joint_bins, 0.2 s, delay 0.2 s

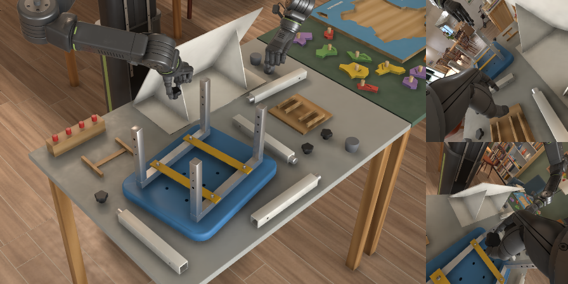R joints 67 64 -80 103 -65 75 97, 414 -233 260, 0 0 -100, -41 91 0, 19, tips 12 16 105, 13 58 105, 5 38 53, -9 35 47, -18 35 43. L joints 83 56 -120 109 102 -25 -46, 413 157 161, 1 0 -100, -15 99 0, 23, tips 13 -15 105, 13 -64 105, 5 -36 62, -8 -34 55, -18 -33 50. Torso joints 801. Base. Camera 1412 -1036 1203, -55 52 -66, 68 73 1

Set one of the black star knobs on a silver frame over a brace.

127 128 129 128 128 129 129 11 128 128 128 128 128 128 128 128 128 128 128 128 128 128 128 128 129 128 129 128 128 128 73 128 128 128 128 128 128 128 128 128 128 128 128 128 128 128 116 128 128 128
